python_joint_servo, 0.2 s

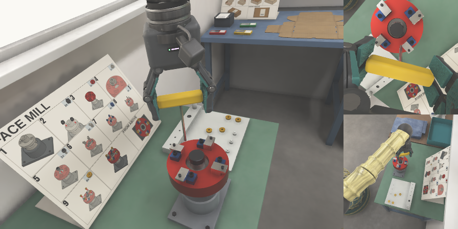R joints 120 12 70 83 -60 -82 -47, 769 115 285, 1 0 -100, 94 35 1, 82. Torso joints 569. Base. Camera 658 434 522, 30 -73 -61, -95 -28 -14
arm.servo_j([2.089, 0.212, 1.226, 1.443, -1.044, -1.438, -0.827])
arm.gripper.move(0.082)
torso.move(0.569)
base.move(0.000, 0.000, 0.000)

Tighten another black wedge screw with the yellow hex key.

arm.servo_j([2.045, 0.213, 1.284, 1.423, -1.091, -1.477, -1.253])
arm.gripper.move(0.073)
